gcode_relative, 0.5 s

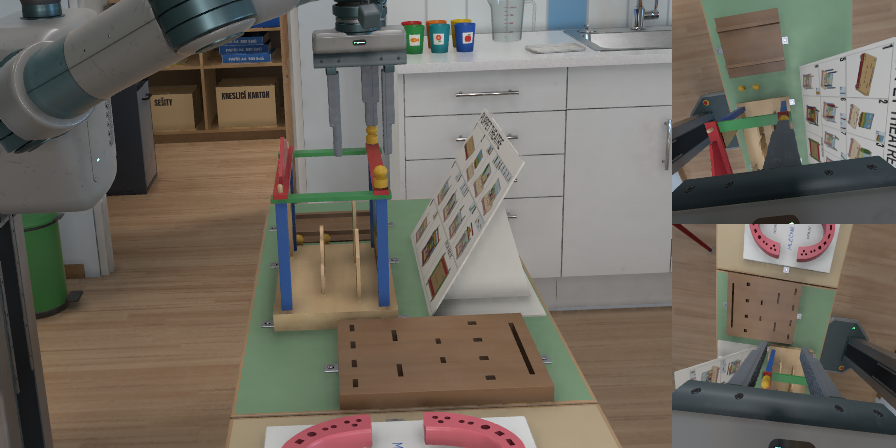R 550 -223 308, 0 0 -100, -100 0 0, 60. L 581 192 256, 1 0 -100, 100 0 1, 0. Base. Camera 501 -1658 660, 0 95 -31, 100 -2 -4

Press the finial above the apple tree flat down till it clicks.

T1 G91 G1 X-0.5 Y-0.1 Z0.2
T2 G91 G1 X-0.6 Y0.4 Z-13.8
